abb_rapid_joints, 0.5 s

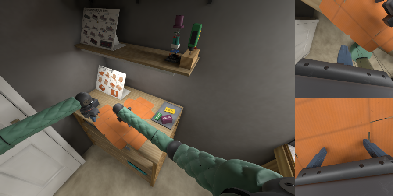R joints 32 1 -46 77 14 -99 92, 778 89 21, 11 -13 -99, -75 -66 0, 110. L joints 50 53 -64 109 66 -90 27, 704 295 191, 0 0 -100, -39 -92 0, 0. Torso joints 945. Base. Camera 149 -8 851, 74 -12 -66, -16 -99 0
T_ROB_R: MoveAbsJ [32.5,1.5,-46.5,76.8,14.0,-99.1,92.5], vmax, fine, tool0;
T_ROB_R: g_MoveTo 110.0;
T_ROB_L: MoveAbsJ [49.8,53.1,-64.0,109.0,65.6,-90.0,27.5], vmax, fine, tool0;
T_ROB_L: g_MoveTo 0.0;
Set_torso [944.8];
Set_base [0.0,0.0,0.0];

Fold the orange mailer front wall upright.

T_ROB_R: MoveAbsJ [32.2,1.2,-46.6,75.0,13.6,-97.3,92.3], vmax, fine, tool0;
T_ROB_L: MoveAbsJ [50.8,53.6,-66.4,107.1,65.6,-87.7,4.4], vmax, fine, tool0;
T_ROB_L: g_MoveTo 0.1;
Set_base [0.1,-0.2,0.0];
